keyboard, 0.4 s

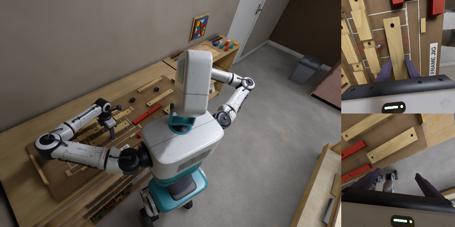R 220 827 839, 0 100 0, 98 0 22, 128. L -280 942 607, 0 100 0, 70 0 -71, 45. Base. Camera 984, 8 76 65, 99 -11 0

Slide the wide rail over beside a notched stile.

L> f7 w1 z15
